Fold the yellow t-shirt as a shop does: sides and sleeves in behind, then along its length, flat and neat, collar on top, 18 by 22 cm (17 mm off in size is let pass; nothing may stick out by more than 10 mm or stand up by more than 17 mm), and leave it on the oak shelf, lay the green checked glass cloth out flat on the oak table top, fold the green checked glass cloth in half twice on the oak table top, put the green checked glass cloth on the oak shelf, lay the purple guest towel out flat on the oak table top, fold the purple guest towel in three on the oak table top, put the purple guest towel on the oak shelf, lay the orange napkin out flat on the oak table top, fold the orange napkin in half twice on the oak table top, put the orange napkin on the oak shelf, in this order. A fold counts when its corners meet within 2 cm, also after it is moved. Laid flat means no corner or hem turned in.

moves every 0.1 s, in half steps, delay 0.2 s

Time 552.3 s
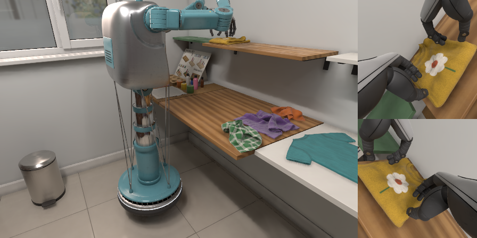C524 R578526639504600505567494574029t515524624i521569625m504569625e549502551 L561526669506600501402506480030t515476624i521430626m504431625e472510686

R524474514505500496500 L524474514502500492500
R524474514505500496500 L523476516502500492500
R523476513506500494500 L524476514501500494500
R521478512506500494500 L523478513501500494500
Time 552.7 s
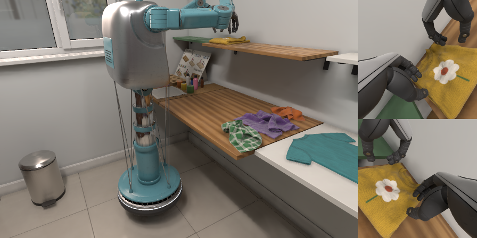C524 R583520642508599508567489573029t515524624i521569625m504569625e549500553 L566520672511599502403512480030t515476624i521430626m504431625e474506685

R518482508505500496500 L517482510501500494500
R512488507 L512486507
R507492504 L507492504
R503496502 L503498502501500498500
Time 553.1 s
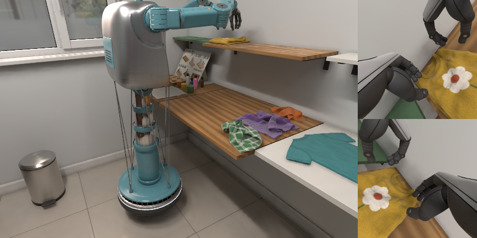C524 R588516645511599512566484573029t515524624i521569625m504569625e548497556 L571516674516599503403516480030t515476624i521430626m504431625e475503683

R502500501
hold
hold
R502502501501500498500t500505500i500495500m500495500 L502502501t500495500i500506500m500505500
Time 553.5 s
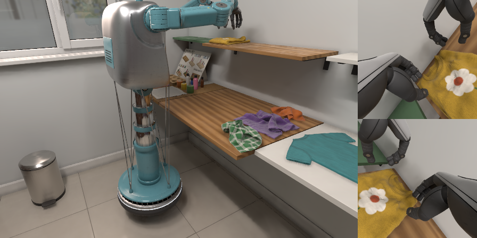C524 R589514646512599512566483573029t515524624i521569625m504569625e547497557 L572515675517598503404517480030t515476624i521430626m504431625e476502683

R505504503 L503502502
R511506509504498498500i500495500 L509506505501500498500t500495500i500506500m500505500
R515508513506498497500t500504500i500495500m500495500 L513510510500502496500t500496500i500506500m500505500
R519512515507498495500t500504500i500495500 L518514513501502494500t500496500i500506500m500505500
R521512519506496494500t500504500i500495500m500495500 L520514514501502494500t500496500i500506500m500505500
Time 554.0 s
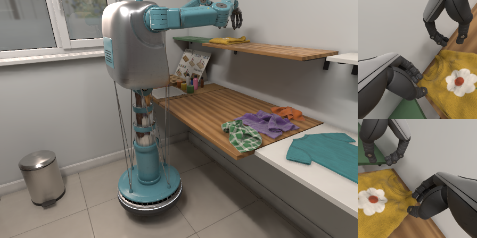C524 R590515647513598514566481573020t515529624i521564625m504564625e547497557 L573515676518598504404518480020t515471624i521436626m504435625e476502683

R523512520507496492500t500504500i500495500m500495500e497502510 L521514512501504494500t500496500i500505500m500506500
R526514519508498493500t500504500i500496500m500495500 L520514514501504494500t500495500m500504500
R526514519508498493500t500504500m500497500 L520516514502502492500t500495500
R523514520507498495500t500503499i500497499 L520516514502502492500t500495499i500504499m500502499
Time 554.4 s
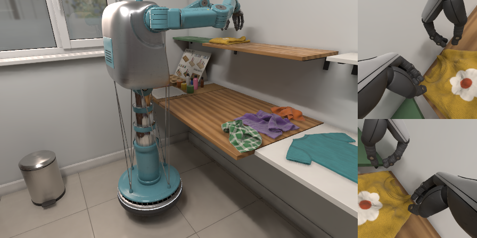C524 R595518651516597519563475574010t515533624i521558626m504559625e547499559 L577518678522598504404522482009t515467624i521443626m504442626e477504682

R523512520508498493500t500509497i499493498m500497499 L522516515500504493500t500498500i500500499m500500499
R523512520508496493500t500501500i500499500m500499500 L522514515500504493500i500499500
R524514518507496492500t500505499i500497499m500498499 L521514512501502494500m500499500
R522514517506498494500t501509497i500495498m500497499 L518514513501502494500
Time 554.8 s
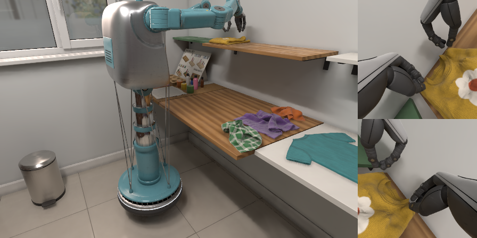C524 R600520655520595524561468573001t516539623i521554625m504555625e545501562 L582521681527596504405527485001t515462624i521446625m504445625e477506680

R519516515505498496500t500498501i500503501m500501501 L515516511501502494500
R515516511505498496500 L511516509
R509518508m500503501 L509516505
R505518503i500501500 L506516501
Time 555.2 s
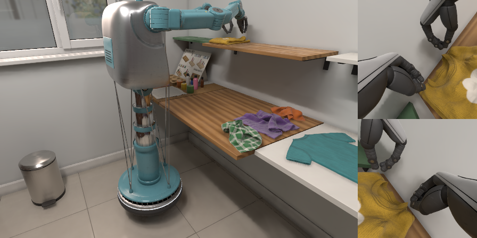C524 R605523659523593529558463573000t515542623i521553625m504553624e543502567 L586525684531595504406532487003t515462624i521444626m504444625e479507679

R503518502 L503516502
R503520502 L503516502
R501520503 L503516502
R502518501 L503516502
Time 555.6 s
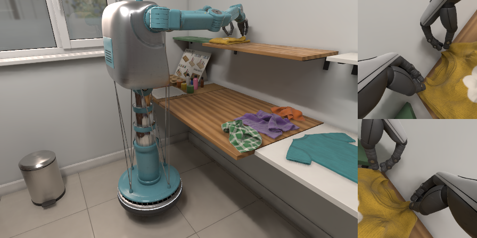C524 R607527660524592530557461573002t515538624i521556625m504556625e542504568 L587528685532595504406532487003t515462624i521444626m504444625e479508678

R503518502 L502516501
R503518502 L502516501
R502518501 L502514501
R502516501 L502512501
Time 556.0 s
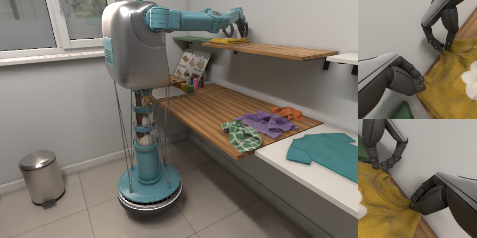C524 R607531660524592530557461573002t515538624i521556625m504556625e542506569 L588531685532595504406532487003t515462624i521444626m504444625e480510677

R502510501 L502508501
R500504500
R500502500 L500502500
L500502500t500501500
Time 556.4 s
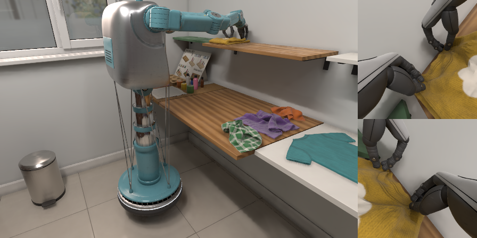C524 R607534661524592530557461573003t515538624i521556625m504556625e541507570 L588534685532595504406532487002t515462624i521444626m504444625e480511677

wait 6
Lt499500500
hold
hold
Lt500501500
hold
hold
